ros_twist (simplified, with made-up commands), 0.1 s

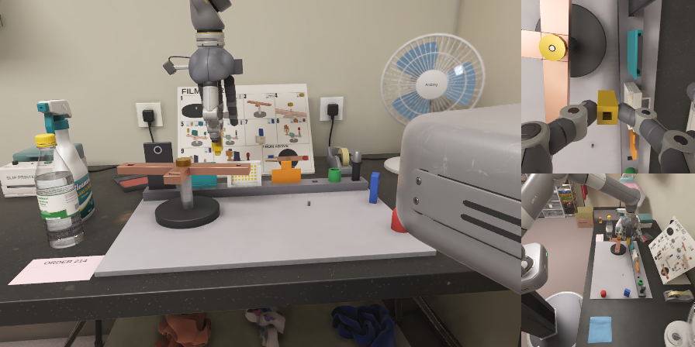R 720 126 190, 5 -2 -100, 90 -44 5, 17, tips 0 -22 175, 30 95 177, 0 18 178, -30 104 173. Camera -33 357 330, 87 -39 -30, -42 -91 -2

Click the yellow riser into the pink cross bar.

twist: {linear: {x: 0.035, y: 0.230, z: 0.026}, angular: {x: 0.00, y: 0.00, z: 0.00}}
gripper: {position: 0.002}
thumb: {thumb_x: 0.000, thumb_y: 0.000, thumb_z: 0.000}
index: {index_x: 0.000, index_y: 0.000, index_z: 0.000}
middle: {middle_x: 0.000, middle_y: 0.000, middle_z: 0.000}
ring: {ring_x: 0.000, ring_y: 0.000, ring_z: 0.000}
